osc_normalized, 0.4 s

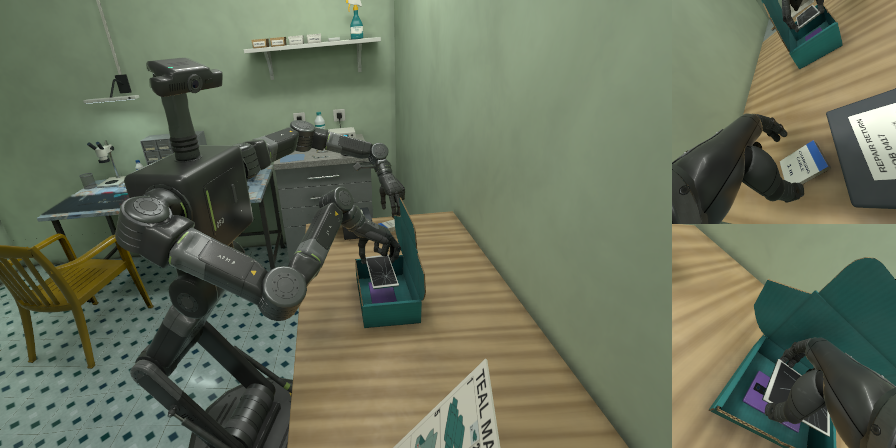R 453 129 956, 2 1 -100, 95 31 2, 64, tips 16 6 124, 23 85 125, 7 86 125, -10 43 56, -22 41 51. L 432 526 928, 1 -1 -100, -62 79 -1, 75, tips 15 -1 124, 24 -92 126, 6 -92 125, -10 -40 66, -21 -39 60. Base. Camera 630 -824 1548, -27 86 -44, 96 26 -8

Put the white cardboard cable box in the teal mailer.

[-0.002, 0.006, -0.228, 0.000, 0.000, 0.000, -0.02, 0.000, 0.000, 0.000, 0.000, 0.000, 0.000, 0.000, 0.000, 0.000, 0.000, 0.000, 0.000, 0.000, 0.000, 0.000, -0.005, 0.009, -0.159, 0.000, 0.000, 0.000, -0.57, 0.000, 0.000, 0.000, 0.000, 0.000, 0.000, 0.000, 0.000, 0.000, 0.000, 0.000, 0.000, 0.000, 0.000, 0.000, 0.000, 0.000, 0.000]
